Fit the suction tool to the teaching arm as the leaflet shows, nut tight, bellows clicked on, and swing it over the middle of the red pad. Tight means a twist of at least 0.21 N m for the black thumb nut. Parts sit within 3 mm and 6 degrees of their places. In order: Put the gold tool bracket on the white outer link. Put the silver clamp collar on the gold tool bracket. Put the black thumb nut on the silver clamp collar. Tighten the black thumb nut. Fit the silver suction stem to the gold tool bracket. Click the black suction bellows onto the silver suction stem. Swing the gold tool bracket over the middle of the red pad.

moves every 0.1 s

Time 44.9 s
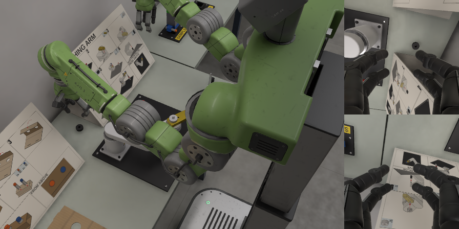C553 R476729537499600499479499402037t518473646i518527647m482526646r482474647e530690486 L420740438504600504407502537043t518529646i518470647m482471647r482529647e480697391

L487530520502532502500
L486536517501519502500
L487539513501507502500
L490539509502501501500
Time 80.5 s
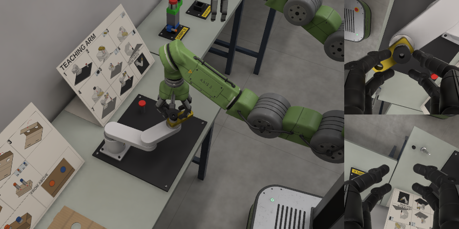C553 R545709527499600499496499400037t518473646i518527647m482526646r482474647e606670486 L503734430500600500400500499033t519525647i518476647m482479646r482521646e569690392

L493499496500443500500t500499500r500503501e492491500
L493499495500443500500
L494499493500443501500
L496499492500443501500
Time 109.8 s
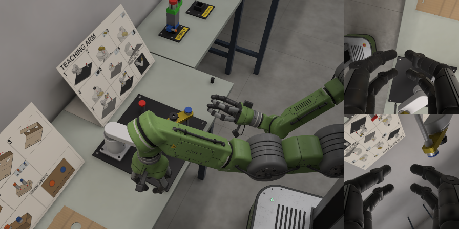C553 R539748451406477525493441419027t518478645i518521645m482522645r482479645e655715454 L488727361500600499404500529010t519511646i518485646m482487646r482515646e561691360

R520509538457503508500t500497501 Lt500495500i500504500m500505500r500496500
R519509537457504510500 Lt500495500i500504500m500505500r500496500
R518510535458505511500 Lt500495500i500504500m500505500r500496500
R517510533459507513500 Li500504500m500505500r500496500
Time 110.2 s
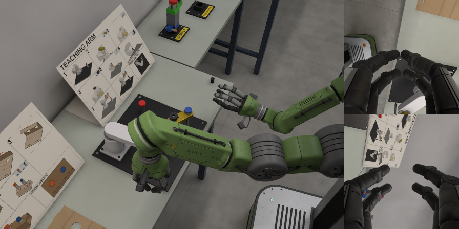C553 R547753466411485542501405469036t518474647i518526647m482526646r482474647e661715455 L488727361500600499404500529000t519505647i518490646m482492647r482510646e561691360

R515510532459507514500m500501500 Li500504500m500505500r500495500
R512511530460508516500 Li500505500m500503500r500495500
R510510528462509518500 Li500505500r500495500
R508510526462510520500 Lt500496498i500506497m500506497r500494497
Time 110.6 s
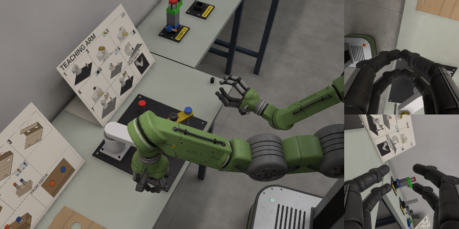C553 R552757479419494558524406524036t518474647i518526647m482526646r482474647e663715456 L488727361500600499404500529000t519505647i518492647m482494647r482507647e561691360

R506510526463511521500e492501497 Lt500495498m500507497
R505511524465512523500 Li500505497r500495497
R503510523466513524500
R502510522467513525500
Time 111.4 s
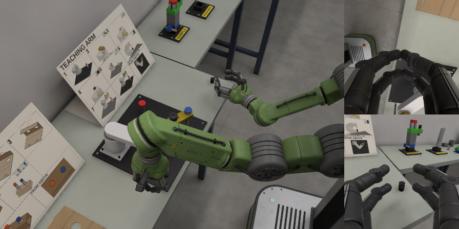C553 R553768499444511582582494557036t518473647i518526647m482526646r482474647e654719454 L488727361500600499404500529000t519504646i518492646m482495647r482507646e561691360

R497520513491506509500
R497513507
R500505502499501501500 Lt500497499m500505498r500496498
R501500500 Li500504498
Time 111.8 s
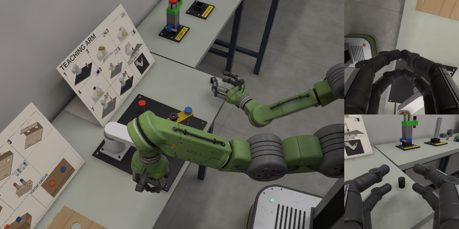C553 R552773501447512584584500554036t518473647i518526647m482526646r482474647e649721453 L488727361500600499404500529000t519504646i518492646m482495647r482507646e561691360

hold
hold
hold
L501499500t500498498
R501500500
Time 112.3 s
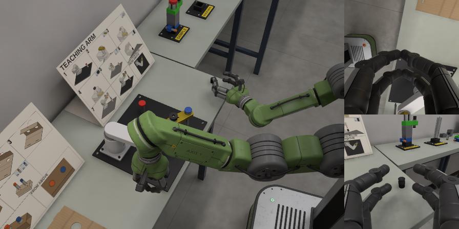C553 R552773501447512584584500554036t518473647i518526647m482526646r482474647e649721453 L488727361500600499404500529000t519505646i518492646m482495647r482508646e561691360

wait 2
Lt500497499r500496498
hold
R499502503 L502499500m500504498
R494506510
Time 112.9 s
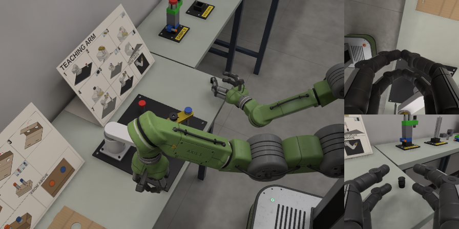C553 R551774502447512584584500554036t518473647i518526647m482526646r482474647e648721453 L488727360500600499404500529000t519505646i518492646m482495647r482508646e561691360

R491509515500499500500
R491510517 Lm500504498
R492510515
R493508512 Lr500496498
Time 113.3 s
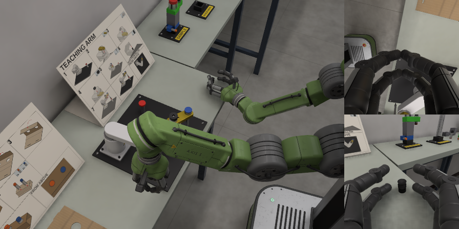C553 R547778509446512583584500554036t518473647i518526647m482526646r482474647e642722454 L488727360500600499404500529000t519505646i518492646m482495646r482508646e561691360

R496505508 Lt500498499
R499502504 L502498500
Li500503499
hold
hold
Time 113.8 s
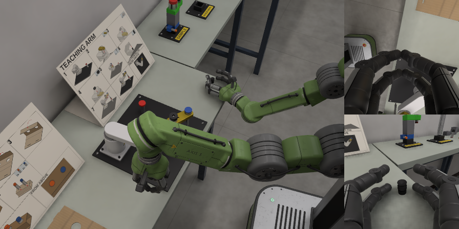C553 R546779510446512583584500554036t518473647i518526647m482526646r482474647e640722455 L488727360500600499404500529000t519505646i518492646m482495646r482508646e561691360

Rt500516501i500492502m500490501r500511501 Lm500503498
hold
Rt500515500i500490501m500489500r500511500
Rt500507499i500488498m500493499r500507499 Lr500497499
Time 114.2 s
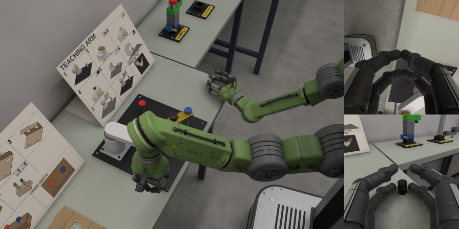C553 R546779510446512583584500554014t518489648i518519649m482517647r482483648e640722455 L488727360500600499404500529000t519505646i518492646m482495646r482508646e561691360

Ri500489498
Rm500496500r500503499
Rm500494499r500504498
Rm500492499r500506498
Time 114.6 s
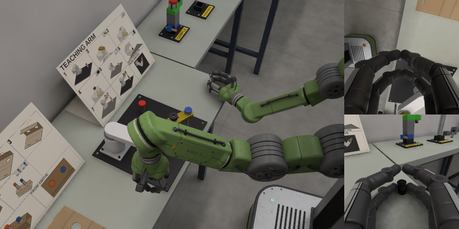C553 R546779510446512583584500554001t518492647i518509647m482515647r482486647e640722455 L488727360500600499404500529000t519505646i518492646m482495646r482508646e561691360

Rm500491497r500507497
Rm500491496r500508497
Rm500491495r500509496
hold
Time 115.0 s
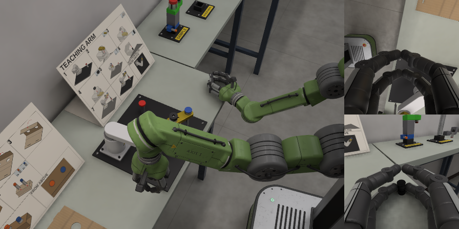C553 R546779510446512583584500554000t518492647i518508647m482513647r482486647e640722455 L488727360500600499404500529000t519505646i518492646m482495646r482508646e561691360

R502497500 Lt500497499
R504486497 Li500504499
R506475492
R509471488
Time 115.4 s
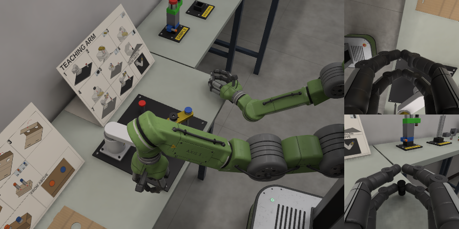C553 R547774508446513583584500555000t518492647i518508647m482512646r482487646e644721454 L488727361500600499404500529000t519505646i518492646m482495646r482508646e561691360

R510474487 Li500504498
R507484492
hold
hold
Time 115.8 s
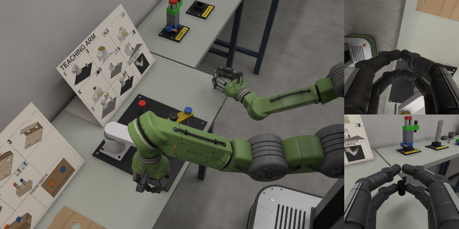C553 R550767505446512583584500555000t518492647i518508647m482512646r482487646e650719454 L488727360500600499404500529000t519505646i518492646m482495646r482508646e561691360

hold
R496499490506496493500 L504499510500491500500t500498499
R491499477512490485500 L509498520500481500500
R486498466520485478500 L513497530500470500500
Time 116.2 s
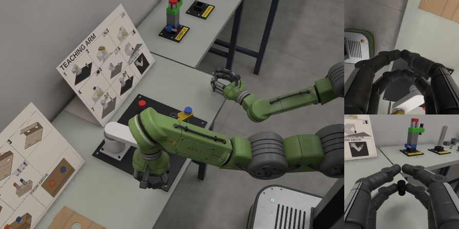C553 R547767500442511581579487559000t518492647i518508647m482512646r482487646e650719453 L489727364500600499401500516000t519505646i518492646m482495646r482508646e562690362

R483499460526482474500 L515497537501463500500i500503499
R481498456530481472500 L516497542501459500500
R482498456531481473500 L516497543500458500500
R484498456533482474500 L516497543500458500500
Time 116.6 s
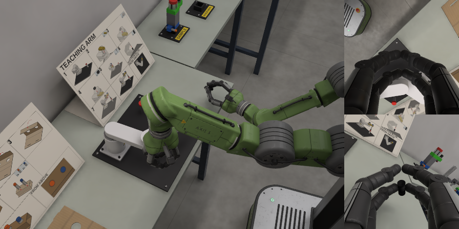C553 R539766482426506567548436560000t518492647i518508647m482512646r482487646e648718452 L495726381499600500408499460000t519505646i518492646m482495646r482508646e568688369

R487499457535483476500 L516498543501458500500
R490499458537484478500 L516498543501458500500
R493501460539484479500 L516497543501458499500
R495502462540486481500 L516497543501458499500
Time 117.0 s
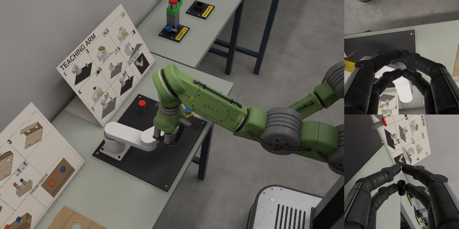C553 R534766464413501550511403522000t518492647i518508647m482512646r482487646e647717451 L501725399500600500447499415000t519505646i518492646m482495646r482508646e573683377

R496503464541487483500 L516497543501458500500
R497504466541488485500 L516498542501458500500
R498504468542489486500 L516498542501458500500
R499503470543491488500 L516501541500459500500
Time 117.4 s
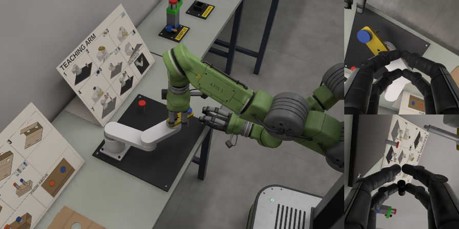C553 R532767449406496534490408463000t518492647i518508647m482512646r482487646e644717449 L507725417500600500506500400000t519505646i518492646m482495646r482508646e576678384

R500504472544492490500 L515505539500461500500e502496518
R501505475544493491500e490500494 L512507532501468500500e501503515
R501506478545494492500 L509507523501477500500
R500505481545496494500e491504496 L505504511501488500500
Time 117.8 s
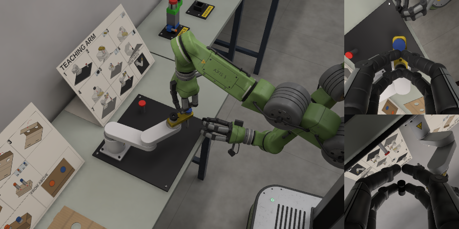C553 R532769438402491520486451414000t518492647i518508647m482512646r482487646e641718447 L512727431500600500550500413000t519505646i518492646m482495646r482508646e577677390

R498507483543497496500 L503502502
R490505488532498497500
R481504494520498498500 Lt500497499
R476505499510499499500
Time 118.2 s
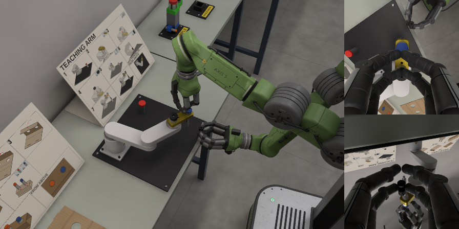C553 R528772433401488512488497401000t518492647i518508647m482512646r482487646e635720445 L513728432500600500553500415000t519505646i518492646m482495646r482508646e577677391

R475504502
R476503503 L501500500
R480503503 Li500504498m500504498r500496498
R488501502
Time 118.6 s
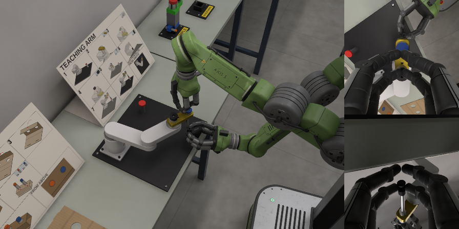C553 R518774434401487511489500401000t518492647i518508647m482513646r482487646e624720442 L512728432500600500553500415000t519505646i518492646m482495646r482508646e577677391

hold
hold
hold
hold
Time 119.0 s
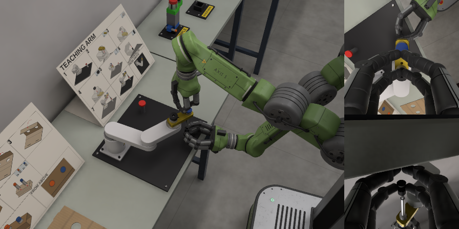C553 R517774434401488511489500401000t518492647i518508647m482513646r482486646e623720442 L513728432500600500553500415000t519505646i518492646m482495646r482508646e577677391

Lt500498499r500497499
L500500499500499500500
hold
hold
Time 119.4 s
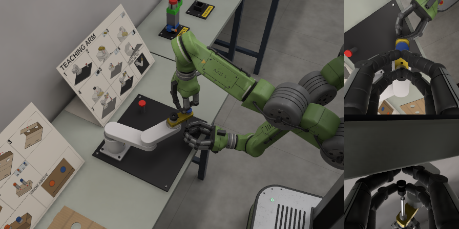C553 R517774434401488511489500401000t518492647i518508647m482513646r482486646e623720442 L512728432500600500554500416000t519505646i518492646m482495646r482508646e577677391

hold
R501497499e507506503 L502507499e499499501
R501496499e508506503 L502514499i500503499e500506499
R501495499e505501502 L501515499
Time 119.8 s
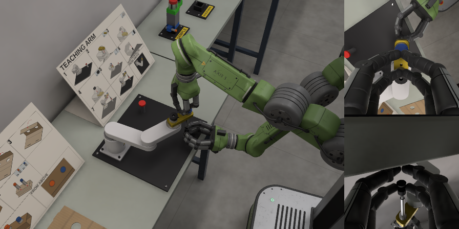C553 R517773434401488511489500401000t518492647i518508647m482513646r482486646e625721443 L513731431500600500554500416000t519505646i518492646m482495646r482508646e577678390

R500493499e502498501 L501511499
R500493499e503499501 L501509499
R501494500e504500502 L501509499t500493496i500511495m500511495r500489495
R500494500e505500502 L501510500t500481489i500528484m500528483r500472484
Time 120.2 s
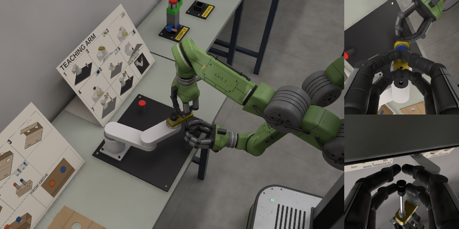C553 R517771434401488511489500401000t518492647i518508647m482513646r482486646e627721444 L512734431500600501554501416000t519504645i518492645m482495646r482507646e577680390

R499494500e505499502 Lt500471480i500540470m500540468r500460469
R500494501500500498500 Lt500471480i500541469m500540467r500459468
R500492500499500496500
R501493500499500495500 Li500540470m500540468
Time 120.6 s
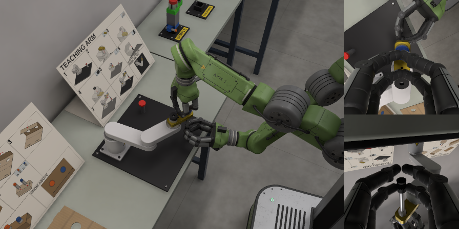C553 R517769434401491511489500401000t518492647i518508647m482513646r482486646e630720445 L512734432500600501553501416000t519502644i518493644m482497645r482506645e577680390

R502494500499500494500 Lt500472481
R501493500499500495500 Li500541470m500541468r500459469
R501494500499500496500
R501494500500500497500
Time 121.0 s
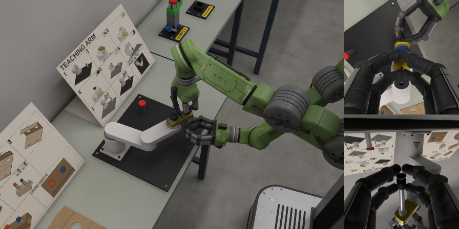C553 R517766434401498511489499401000t518492647i518508647m482511645r482488645e635718446 L512734432500600501554501416000t519502644i518493644m482497645r482506645e577680390

R501495500m500503502r500499502 Lm500541467
R500495500m500505503r500497503
R500495500m500506504r500496503
R500494500m500503501r500498501
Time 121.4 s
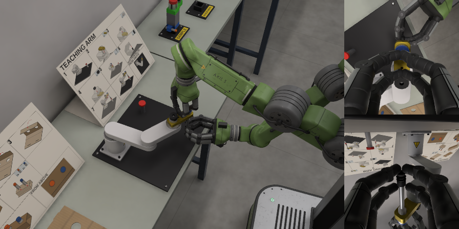C553 R517765434401500511489500401001t519492647i518509647m482515648r482485648e636717447 L512734432500600501554501416000t519502644i518493644m482497645r482506645e577680390

R500493500t499500499i500498499m500499499r500501499
R499493500i500497499
hold
hold
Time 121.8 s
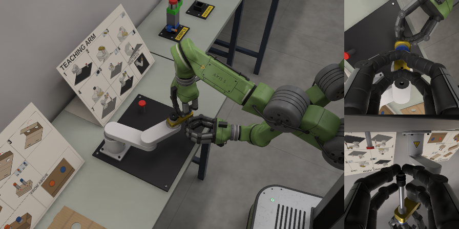C553 R518765434401501511489500401000t519492646i518508647m482514647r482486647e637716447 L512734432500600501553501415000t519502644i518493644m482497645r482506645e577680390

hold
R499497499
R500500499t499501500i500500501m500499499r500501499
R500503500t499501501
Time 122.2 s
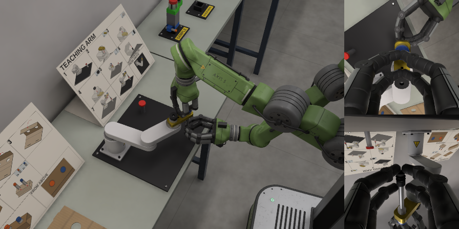C553 R517765433401500511489500401001t519492646i518508647m482513647r482486647e636717447 L512734432500600501553501415000t519502644i518493644m482497645r482506645e577680390

R501505500t498502501m500499500
R501505500t498502501i500500499r500502499
Ri500499498
Rt500501500 Lt500472481
hold
